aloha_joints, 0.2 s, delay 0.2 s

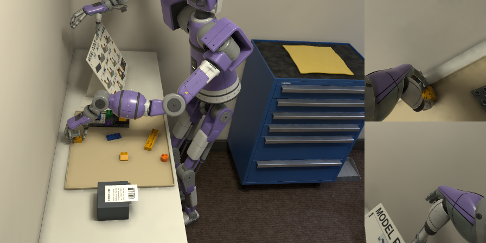R joints 0 113 18 132 47 -46 79, 475 -274 1206, 39 0 -92, 92 0 39, 96, tips 15 -12 123, 21 106 124, 4 106 125, -13 107 122. L joints 60 11 -40 62 23 -59 17, 629 73 888, 0 0 -100, -97 22 0, 31, tips 15 -24 125, 24 -73 126, 7 -68 126, -10 -40 66. Torso joints 509. Base. Camera 905 1318 1990, -42 -66 -62, -88 46 11
[1.051, 0.185, -0.694, 1.078, 0.410, -1.038, 0.305, 0.33, 0.015, -0.024, 0.125, 0.024, -0.073, 0.126, 0.007, -0.068, 0.126, -0.010, -0.040, 0.066, 0.006, 1.973, 0.307, 2.310, 0.825, -0.801, 1.386, 1.00, 0.015, -0.012, 0.123, 0.021, 0.106, 0.124, 0.004, 0.106, 0.125, -0.013, 0.107, 0.122, 0.509, 0.000, 0.000, 0.000]

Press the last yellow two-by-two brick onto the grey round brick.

[1.051, 0.186, -0.694, 1.079, 0.410, -1.039, 0.305, 0.13, 0.016, -0.038, 0.120, 0.023, -0.065, 0.123, 0.006, -0.062, 0.123, -0.010, -0.040, 0.062, 0.008, 1.972, 0.306, 2.311, 0.825, -0.803, 1.386, 1.00, 0.015, -0.012, 0.123, 0.021, 0.106, 0.124, 0.004, 0.106, 0.125, -0.013, 0.107, 0.122, 0.509, 0.000, 0.000, 0.000]
